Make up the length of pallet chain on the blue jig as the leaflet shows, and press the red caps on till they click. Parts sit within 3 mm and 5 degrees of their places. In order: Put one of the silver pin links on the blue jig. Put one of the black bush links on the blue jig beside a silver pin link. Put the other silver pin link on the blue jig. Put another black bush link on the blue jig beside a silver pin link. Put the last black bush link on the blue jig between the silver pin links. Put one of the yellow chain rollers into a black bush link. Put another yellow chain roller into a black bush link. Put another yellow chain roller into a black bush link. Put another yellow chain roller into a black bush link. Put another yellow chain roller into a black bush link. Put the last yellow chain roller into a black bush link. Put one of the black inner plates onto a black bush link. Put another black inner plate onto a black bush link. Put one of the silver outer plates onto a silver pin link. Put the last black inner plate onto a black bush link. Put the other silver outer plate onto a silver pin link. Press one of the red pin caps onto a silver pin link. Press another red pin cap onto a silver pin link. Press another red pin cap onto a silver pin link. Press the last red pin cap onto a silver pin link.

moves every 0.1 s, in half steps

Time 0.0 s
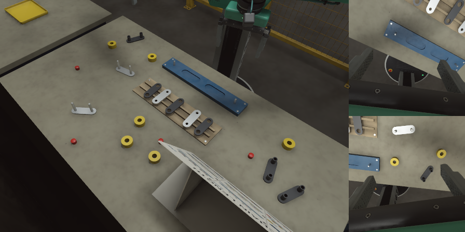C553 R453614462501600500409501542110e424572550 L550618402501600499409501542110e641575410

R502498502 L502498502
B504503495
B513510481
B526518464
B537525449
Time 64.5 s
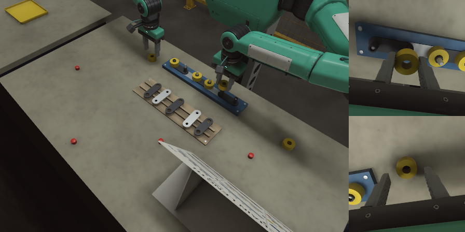C553 R478679473500600500427500568058e428595546 L550671415500600500427500568038e616600353

R502530500 L502522502
R500530500 L502518502
R502530502e497508490 L502514502
R502526502 L502510502
L502506502
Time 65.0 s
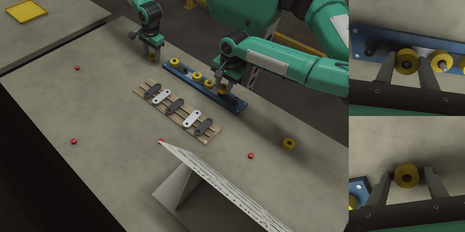C553 R478687473500600500427499568058e427598543 L550676415500600500427500568038e615603353

R500504500
hold
R502500502500500500470
hold
hold
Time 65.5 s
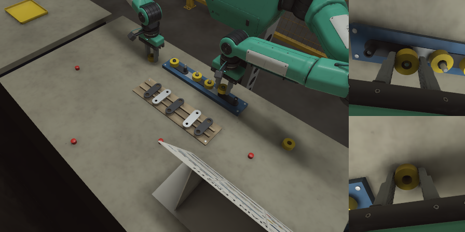C553 R478687473500600500427499568039e427598543 L550676415500600500427500568038e615603353

hold
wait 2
R502478500 L502510500
R502454502 L502522500
R502424502 L502526502
R506408498 L502520502500500500511
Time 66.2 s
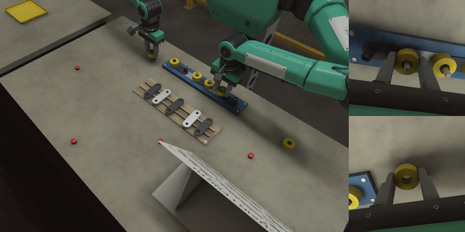C553 R478679473500600500427500568039e428594545 L550680415500600500427500568038e615605353

R533412480e502452474 L502510502
R561432460500500500500e505454421
R584460442e508462379 Le498494500
R596482435e514478361 L502496498
R600496433e524488354 L500476500
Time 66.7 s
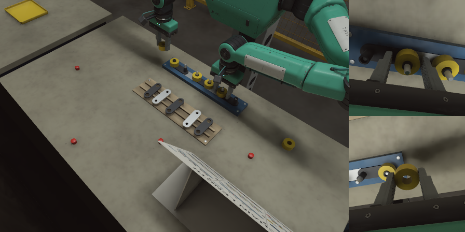C553 R491664463499600500427499568039e430584524 L550681415500600500427500568049e615605353

R596506437e533498361 L504452500500500500509
R584514446e534508381 L517428487
R567520457e532514408 L536420467
R546526471 L558438440
R527530484 L579466418
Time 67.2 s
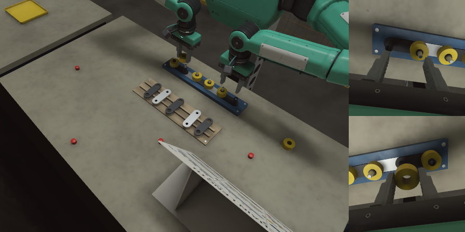C553 R513668448500600501427499568039e438585495 L556665408500600500427500568058e630597354

R512522493 L592488407
L592496407
L590498408
L590500408498500500500
L592502407
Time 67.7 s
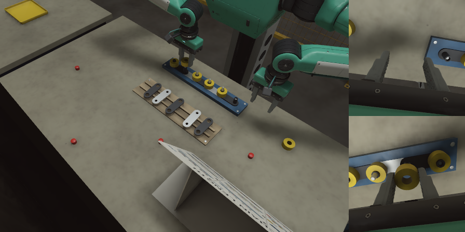C553 R515671447500600500427500568039e439587493 L580664384499600501427499568058e671601367

L592502407
L584508414
L575516423
L556530442
L541544459
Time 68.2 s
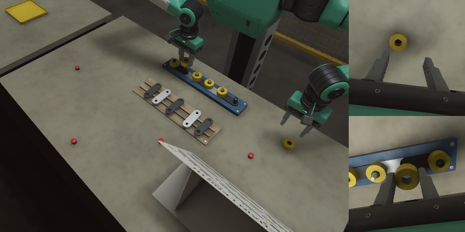C553 R515671447500600500427500568039e439587494 L600668363499600501427499568058e690605383

L521550481
L508546495
L500528502
hold
hold
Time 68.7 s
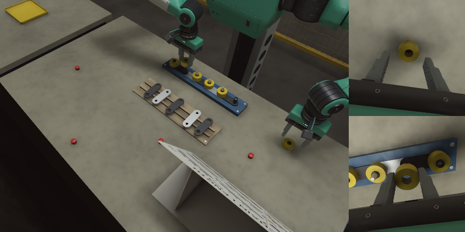C553 R515671447500600500427500568039e439587493 L603677360500600500427500568058e691605384

hold
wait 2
R500498504 L498496504
L496496504
hold
hold
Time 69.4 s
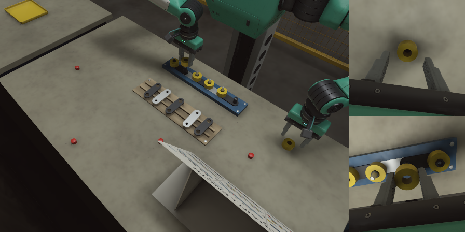C553 R515671447500600500427500568039e439587494 L603677360500600500427500568058e691605383

hold
R500510504 L500510504
R500520504 L498522504
R500522504 L498530504
R500516502 L500530504
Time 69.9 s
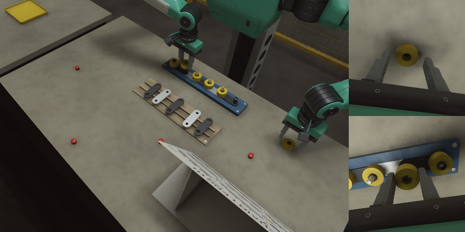C553 R515675448500600500427500568039e439590493 L602682361500600500427500568058e690605382

R500512502 L500528504
R500510502 L500526504
R500506502 L500514502
hold
hold
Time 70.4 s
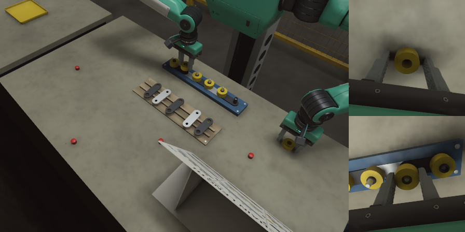C553 R515677448500600500427500568039e439591492 L603686361500600500427500568058e689606382

L500498502500500500470
hold
hold
hold
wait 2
R500510502 L500474504
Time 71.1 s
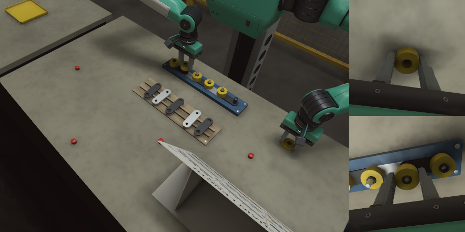C553 R515677448500600500427500568039e439591492 L603686361500600501427500568038e689606382

R500522504 L500448504
R500524504 L498414504
R500518502498500500510 L491396511
R500512502 L463408541
L435440573
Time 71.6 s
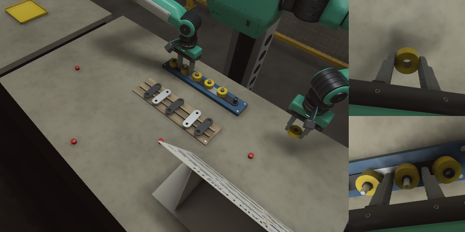C553 R515682448500600500427500568049e439595491 L601669362500600500427500568038e690605383

R498498502 L416470592
R498494502 L412486596
R500476502 L413494600
R500454500 L413498600
R497430484 L416504596
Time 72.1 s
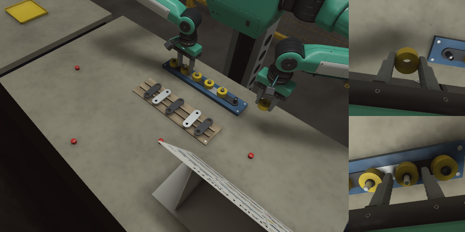C553 R515679447500600500427500568049e439592492 L580663385500600500427500568038e666604365

R491420461e502476504 L420512592e362484441
R483438425e517464483 L433522575
R475466395502498500500 L450532558
R472486380 L474542534
R474496378500498500493 L489544515
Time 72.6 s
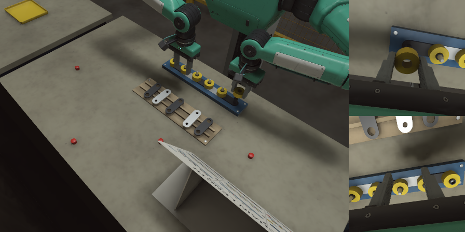C553 R511665429500600501426499567049e443586487 L562669404500600500427500568038e639605355

R474506386 L498528504
R477514399498498500500 L500508502
R481528421
R486540443
R492548470e514528477
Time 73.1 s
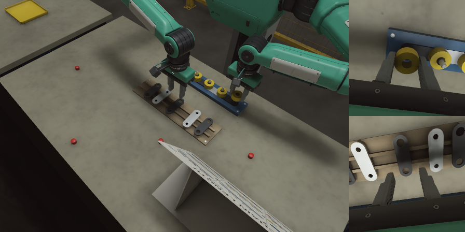C553 R504670402500600501425500567042e450592475 L562674404500600500427500568038e638607355

R497546492
R498528502
R500510504
hold
hold
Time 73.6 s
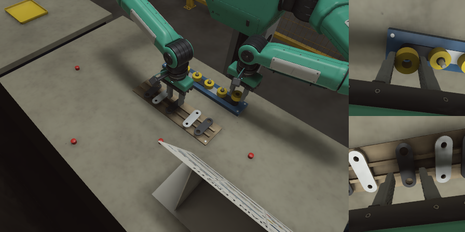C553 R504677400500600500425500567042e451595473 L562674405500600500427500568038e638607355

R500508502 L500504504
R498518502500502500500 L500508504
R498526502 L500510504
R500526502500502500500 L500508502
R500524502
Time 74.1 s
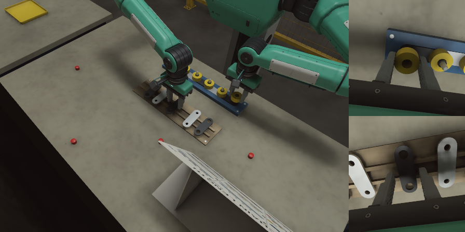C553 R504682400500600500426500567042e451598472 L562676405500600500427500568038e638608355

R500520502
R500512504
R500504504
hold
R500498502500500500477
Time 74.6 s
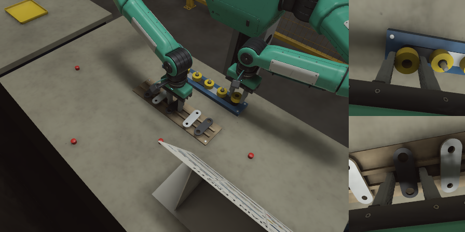C553 R504685400500600500426500568042e452600472 L562676405500600500427500568038e638608355

hold
hold
hold
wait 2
R500476504 L500512504
R500450506 L500522504
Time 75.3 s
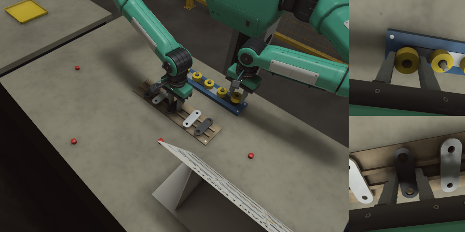C553 R504685400500600501426499568029e452599472 L562676405500600500427500568038e638609355

R501420512 L500524502
R502408524500504500500 L500518502500500500511
R505424548500522500500 L500510504
R507458570498544500500e477462540 L500502504
R508480580498564500500e475468544
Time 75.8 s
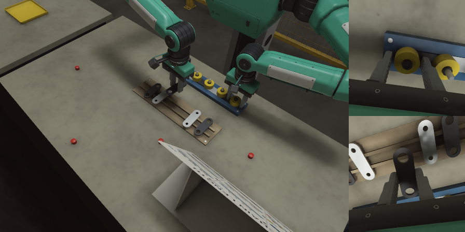C553 R505666409500600500438500578029e447588479 L562681405500600501427500568049e638611355

R508490580500576500500 L500494502
R507496578500582498500 L500478502
R507498578500584498500 L498458500e500472498
R508498580500582500500 L489434493
R508500582500584500500 L475422482
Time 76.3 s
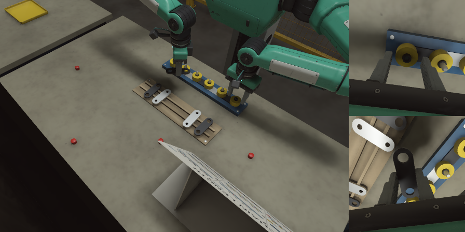C553 R507665427500600500498500600029e442583490 L562675404500600500427500568049e638606355

R508502580498584500500e483486539 L449438459
R507506578498580500500e485488537 L426464439500498500500
R507512576500568500500e484494535 L413484426
R509520572500554498500e488506529 L411496424500498500492
R506528554500530500500 L417504432498498500500
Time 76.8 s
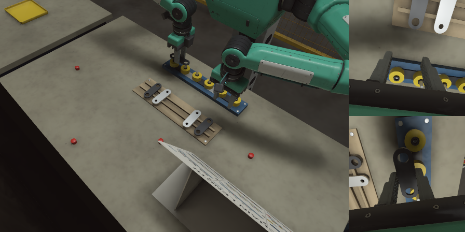C553 R508667447500600500561500579029e437581500 L545664390500600501426500567049e628602353

R504532536500510500500 L428514441498498500500
R503522518 L445528452
L459540465
L479544481
L494540496
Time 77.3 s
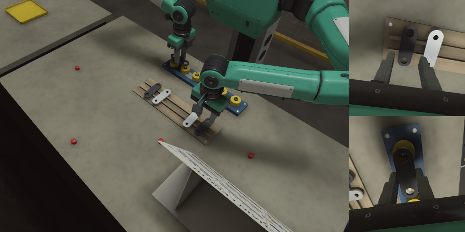C553 R509672453500600500568500573029e436584501 L530672376501600501425500567041e618606353

L500524502
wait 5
L502498502
hold
L502498502
hold
hold
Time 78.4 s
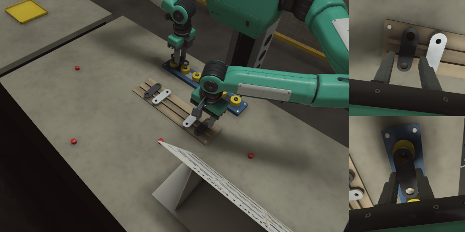C553 R509672453500600500568500573029e436584501 L530675376500600500425500567041e618607353

R500510502 L502508502
R502520502 L502518502
R502522502 L500526502500502500500e492506501
R500516502 L500526504
R500514502 L502524504500502500500
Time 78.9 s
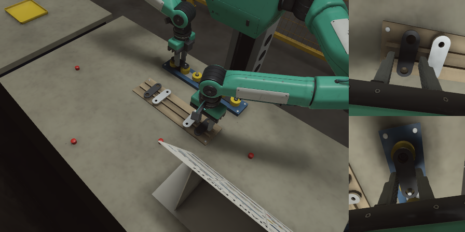C553 R509677453500600500568500573029e436587499 L530680376500600500426500567041e617608353

R500510502 L502520504
L500512502
hold
hold
L500500500500500502477
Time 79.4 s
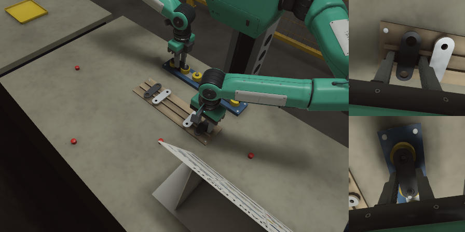C553 R509678453500600500568500573029e436588499 L530683376501600500426500568041e617610353

hold
hold
hold
R500500502
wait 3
R502498502500500500510
R502500502
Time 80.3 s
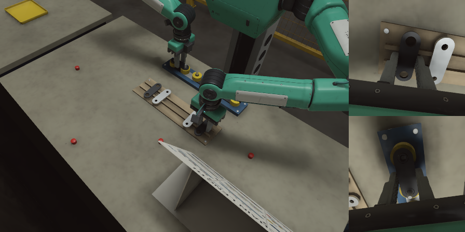C553 R509678453500600500568500573029e436588499 L530683376500600500426500568029e617610353

hold
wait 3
R500498502
R500496502
R500492502
R500478502
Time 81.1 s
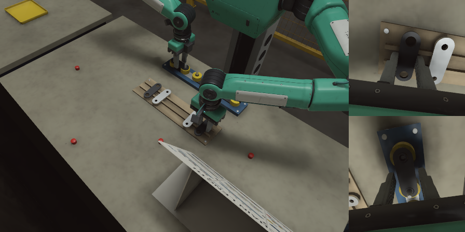C553 R509678453500600500568500573039e436588499 L530683376500600500426500568029e617610353

R498460500
R493448484
R486446467500504500503
R481460455500528500500e506474500 L500500502500500500500
R479476453500556500500e509480491
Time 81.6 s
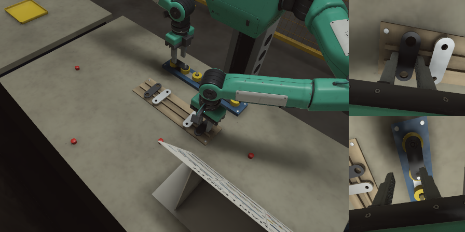C553 R507667448500600500570500571042e437581501 L530683376500600500426500568029e617610353

R479488451500570500500
R479492451498574500500
R479496451498576500500
R479498451498576500500 L500498502
R477498451498576500500e511498479 L500478502
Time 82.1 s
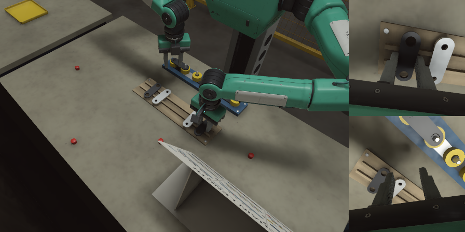C553 R501665433500600500600500508042e439580497 L530683376500600500426500568029e617610353

R477500451498574500500e512496477 L500452504
R479500451498576500500 L501422514
R481504453498574500500 L502412530500496500500
R479506451498568500500 L502428552500476500500
R477512453498558500500 L503458572500454498500
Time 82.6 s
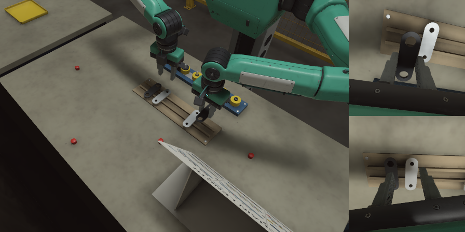C553 R495666421500600500586500449042e442580491 L530668380499600500424500565029e617603353

R479526457500536500500 L506482580500436498500e466490502
R483540463 L504490584500422498500e466492500
R491546481 L504494582500418500500e462498503
R498540494 L506496584500416500500e460502503
R500524502 L506498584502418500500e452504507
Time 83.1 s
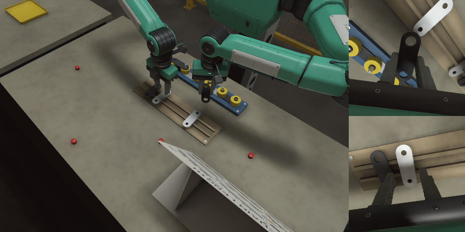C553 R491676412500600501573500432042e444586485 L531664402500600499400500500029e608601353

L506498584502418500500e449502510
Re502504498 L506502584500416498500
L506504584500418498500
L504506580500430500500
L505520578500444500500
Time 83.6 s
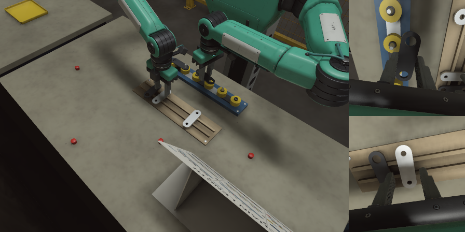C553 R491677412500600500573500432042e444586485 L532665424500600500424500435029e593602356

L504526556500468500500
L503530538
L503522518
hold
hold
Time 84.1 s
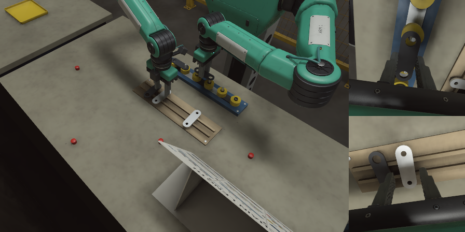C553 R491677412500600500573500432042e444586485 L533671432500600500434500425029e586606358

hold
L498504500
L498512496
L500518498
L500518500
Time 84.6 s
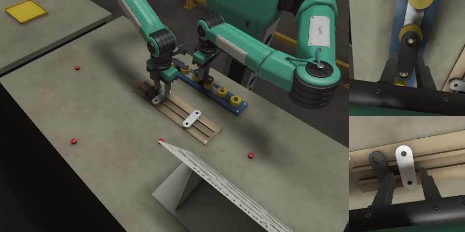C553 R491677412500600500573500432042e444586485 L532674431500600500434500425029e586608358

L502512502
L500506502
L500506502
L502508502
L502506502
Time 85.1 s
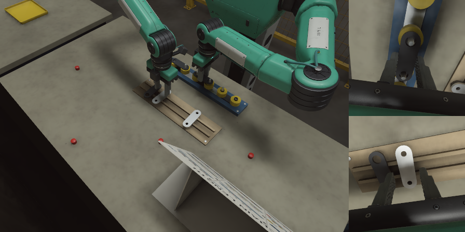C553 R491677412500600500573500432042e444586485 L532676431500600500434500425029e587609358

hold
hold
hold
L504500502500502498500
L504498502
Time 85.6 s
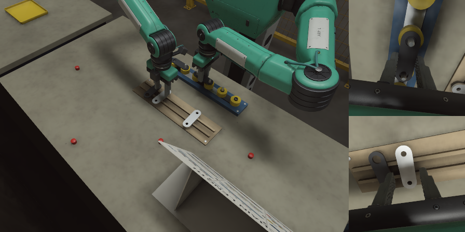C553 R491677412500600500573500432042e444586485 L532676431500600501434501425029e587610358

L504498502
L504498502498502500500
L502500502
L500502502500500500500
hold
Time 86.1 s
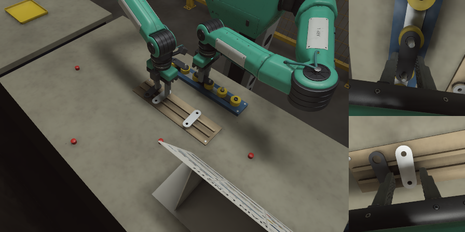C553 R491677412500600500573500432042e444586485 L532677431501600500433500426029e586610358

L500500502
hold
hold
R500510502 L500502502500500502510
R498520500
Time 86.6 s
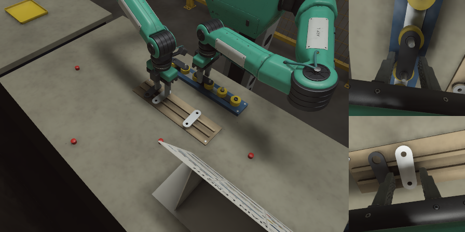C553 R491677412500600500573500432042e444587485 L532677431500600500433500426039e586610358

R498526498
R500526498
R500524500 L502496502
R500520500 L502490502
R502512502 L500472502
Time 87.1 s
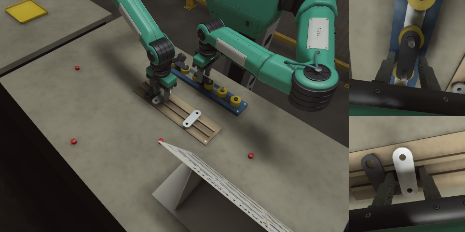C553 R491685412500600500573500432042e444591483 L532676431500600500433500426039e587610358

R502504502498498500476 L500454498500500500503
L498444476500506500500
L497442452500516500500
L496456436500540500500
L497472432500566500500
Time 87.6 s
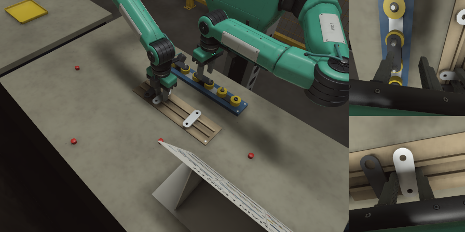C553 R491685412500600500574500432029e444591483 L532663421500600500419500441042e594602356

L495482430500580500500
L495486430500584500500e549488491
L495488432500584500500
L495488430500584502500
L495490430500584502500
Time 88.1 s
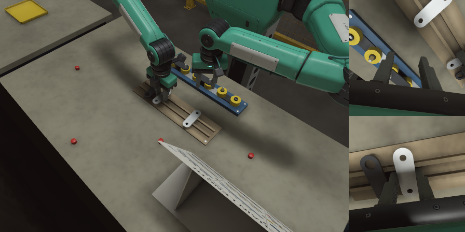C553 R491685412500600500574500432029e444591484 L530660402500600501401500511042e607600353

L495492430498582502500
L495496430498578500500e526496498
L495500432498566500500
L496508442500542500500
L497516458
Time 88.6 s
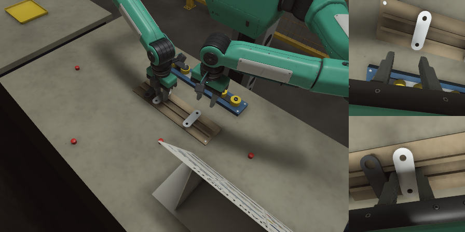C553 R491685412500600500574500432029e444591484 L529661385500600501421500561042e615600353

L498512478
L500504494498500500500
hold
L500498502
R500496502
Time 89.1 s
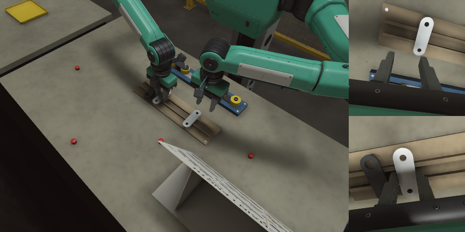C553 R491685412500600500574500432029e444591484 L529662383500600500421500562042e616601353

R500478504
R500456506 L498498504500500500495
R502430522 L487500515
R503416544e489444539 L470502528
R504430580e480448558 L449506544
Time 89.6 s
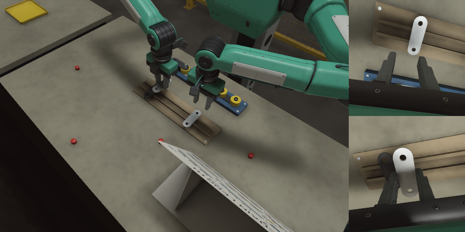C553 R491670417500600499574500432029e442583489 L525663386500600500421500562037e612601353

R505452608 L432512557
R507472626 L418516566
R507480628 L413514570
R507484628 L413514572
R507488626e480488592 L413514572
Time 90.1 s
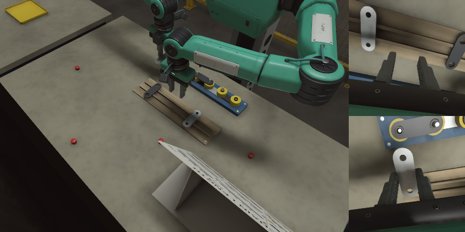C553 R492664449500600499574499433029e434576512 L503667403501600500421501562037e586604358

R508492612 L416516568
R509498598 L418518566
R507510572 L430520557
R503516548 L441522546
R504512524 L460524531
